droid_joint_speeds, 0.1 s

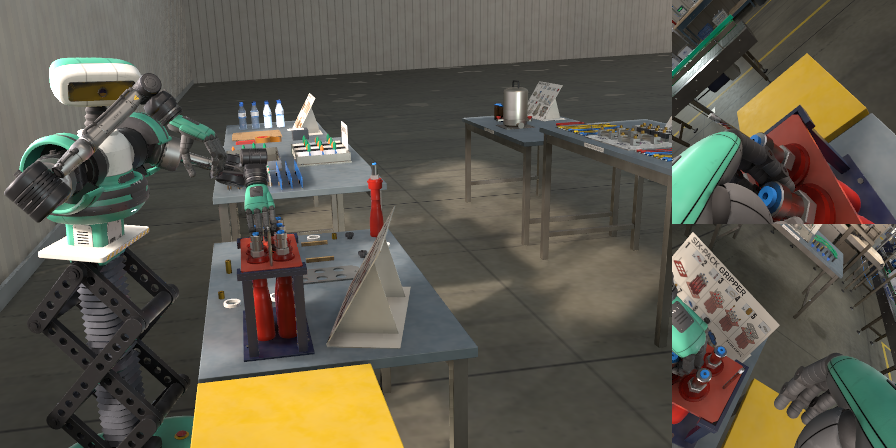R joints 98 70 -54 127 89 -94 43, 393 -204 492, 1 -1 -100, 97 24 1, 38, tips 15 20 125, 21 73 126, 4 73 126, -12 74 122, -28 76 109. L joints 66 30 -61 105 74 -70 -8, 448 -34 276, 1 -2 -100, -30 95 -2, 19, tips 14 -29 124, 20 -64 124, 4 -63 124, -13 -59 122, -28 -61 110. Torso joints 288. Base. Camera 976 -1679 799, -18 94 -28, 98 17 -5

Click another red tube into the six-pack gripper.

[0.00, 0.00, 0.00, 0.00, 0.01, 0.00, 0.00, 0.60, 0.000, 0.000, 0.000, 0.000, 0.000, 0.000, 0.000, 0.000, 0.000, 0.000, 0.000, 0.000, 0.000, 0.000, 0.000, 0.00, 0.00, 0.00, 0.01, 0.00, 0.00, 0.01, 0.96, 0.000, 0.000, 0.000, 0.000, 0.000, 0.000, 0.000, 0.000, 0.000, 0.000, 0.000, 0.000, 0.000, 0.000, 0.000, -0.001, 0.000, 0.000, 0.00]
